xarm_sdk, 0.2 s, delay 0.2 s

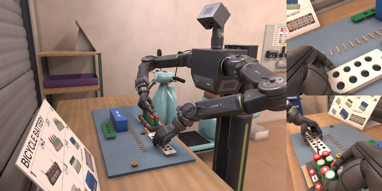R 428 -1 93, -41 50 -76, 76 64 1, 9, tips 13 24 104, 13 53 106, 5 37 53, -9 35 47, -18 34 43. L 470 228 24, 2 -40 -92, -100 -6 0, 31, tips 13 -8 105, 13 -67 105, 5 -36 62, -8 -34 55, -18 -33 50. Base. Camera 791 997 461, -29 -92 -26, -95 30 -1
right.set_servo_cartesian([428.0, -1.5, 92.6, 179.0, -40.6, 130.8])
right.set_gripper_position(90)
right.move_thumb(12.7, 23.9, 104.3)
right.move_index(13.0, 52.9, 105.7)
right.move_middle(5.2, 37.3, 52.9)
right.move_ring(-8.8, 35.5, 47.5)
right.move_little(-18.4, 34.3, 43.0)
left.set_servo_cartesian([469.7, 228.3, 24.2, 179.9, -23.6, -86.7])
left.set_gripper_position(327)
left.move_thumb(12.9, -8.1, 104.5)
left.move_index(12.7, -67.1, 105.3)
left.move_middle(5.0, -36.2, 62.3)
left.move_ring(-8.3, -34.1, 55.3)
left.move_little(-18.0, -32.9, 49.8)
base.move(0.0, 0.0, 0.0)

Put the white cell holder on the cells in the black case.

right.set_servo_cartesian([428.5, -1.6, 93.5, 179.0, -40.7, 130.8])
right.set_gripper_position(145)
right.move_thumb(12.7, 20.5, 104.3)
right.move_index(13.1, 57.5, 105.7)
right.move_middle(5.2, 37.3, 54.9)
right.move_ring(-8.8, 35.5, 48.5)
right.move_little(-17.6, 34.2, 44.0)
left.set_servo_cartesian([469.6, 228.1, 23.7, 180.0, -23.6, -86.8])
left.set_gripper_position(148)
left.move_thumb(12.8, -23.1, 103.5)
left.move_index(13.6, -53.4, 103.4)
left.move_middle(5.0, -36.2, 59.3)
left.move_ring(-8.3, -34.1, 52.3)
left.move_little(-18.0, -32.9, 47.8)
